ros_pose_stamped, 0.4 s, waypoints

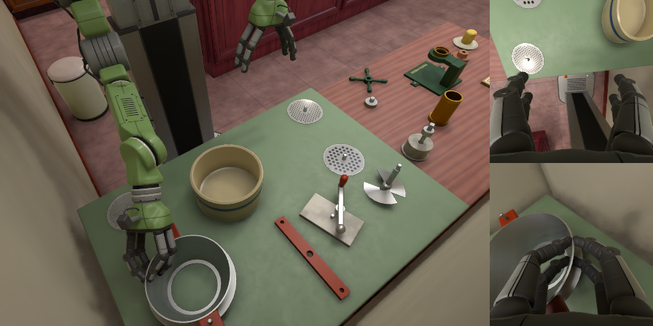R 649 -320 68, 71 -36 -61, -57 -80 -19, 0, tips 18 -5 145, 18 8 146, -18 5 145, -18 -8 146. L 350 153 235, 11 -12 -99, -3 -99 11, 126, tips 18 74 147, 18 -74 147, -18 -74 147, -18 74 147. Base. Camera 930 -243 707, -53 29 -80, 51 86 -3
right_pose: {position: {x: 0.6492, y: -0.3200, z: 0.0675}, orientation: {x: 0.840, y: -0.312, z: 0.441, w: 0.049}}
right_gripper: {position: 0.0000}
right_thumb: {thumb_x: 0.0184, thumb_y: -0.0045, thumb_z: 0.1454}
right_index: {index_x: 0.0184, index_y: 0.0082, index_z: 0.1460}
right_middle: {middle_x: -0.0184, middle_y: 0.0051, middle_z: 0.1455}
right_ring: {ring_x: -0.0184, ring_y: -0.0079, ring_z: 0.1460}
left_pose: {position: {x: 0.3497, y: 0.1531, z: 0.2350}, orientation: {x: 0.997, y: -0.014, z: 0.056, w: 0.057}}
left_gripper: {position: 0.1261}
left_thumb: {thumb_x: 0.0184, thumb_y: 0.0740, thumb_z: 0.1466}
left_index: {index_x: 0.0184, index_y: -0.0741, index_z: 0.1465}
left_middle: {middle_x: -0.0184, middle_y: -0.0741, middle_z: 0.1465}
left_ring: {ring_x: -0.0184, ring_y: 0.0741, ring_z: 0.1465}
base: {forward: 0.0000, left: 0.0000, turn_left: 0.000}

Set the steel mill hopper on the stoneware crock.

right_pose: {position: {x: 0.6368, y: -0.3168, z: 0.1002}, orientation: {x: 0.828, y: -0.320, z: 0.461, w: 0.002}}
right_thumb: {thumb_x: 0.0184, thumb_y: 0.0264, thumb_z: 0.1219}
right_index: {index_x: 0.0184, index_y: -0.0378, index_z: 0.1071}
right_middle: {middle_x: -0.0184, middle_y: -0.0379, middle_z: 0.1073}
right_ring: {ring_x: -0.0184, ring_y: 0.0371, ring_z: 0.1075}
left_pose: {position: {x: 0.3497, y: 0.1529, z: 0.2351}, orientation: {x: 0.997, y: -0.014, z: 0.057, w: 0.057}}
